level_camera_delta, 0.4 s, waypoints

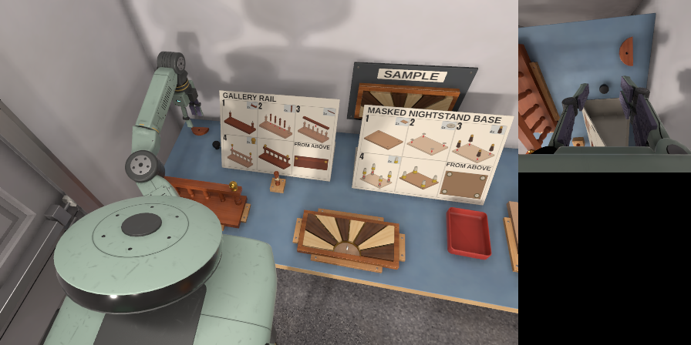R -356 884 917, 1 100 -1, 32 1 95, 52. Base. Camera 1047, -9 81 58, 99 12 0

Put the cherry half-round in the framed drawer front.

R478549564502487501500 B500500500
